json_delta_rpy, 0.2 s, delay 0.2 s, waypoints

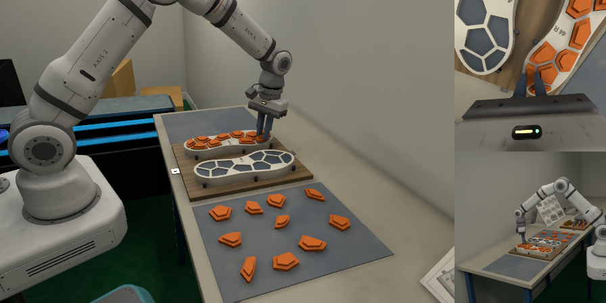R 626 -76 50, -8 4 -100, -20 98 5, 15. Base. Camera 27 -656 456, 54 68 -50, 79 -61 2

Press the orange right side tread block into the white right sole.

{"arm": {"position": {"x": 2.8, "y": -1.3, "z": -4.4}, "rotation": {"roll": -1.0, "pitch": -2.6, "yaw": -0.4}, "grip": 0.09}, "base": {"forward": -0.7, "left": 0.0, "turn_left": 0.0}}
